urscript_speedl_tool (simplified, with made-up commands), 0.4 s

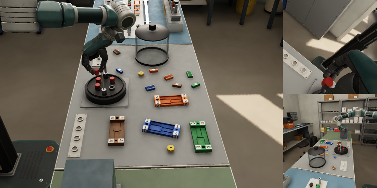R -167 621 873, -1 100 -2, -99 -1 -14, 14, tips 15 32 124, 24 59 125, 6 62 125, -10 42 56, -22 41 51. Base. Camera 832, 0 65 76, 100 0 0

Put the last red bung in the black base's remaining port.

speedl(in_tool([-0.196, -0.095, 0.090, 0.00, 0.03, 0.93]), a=5)
rq_move(254)
set_thumb([0.000, 0.000, 0.000])
set_index([0.000, 0.000, 0.000])
set_middle([0.000, 0.000, 0.000])
set_ring([0.000, 0.000, 0.000])
set_little([0.000, 0.000, 0.000])
set_base([0.000, 0.000, 0.000])
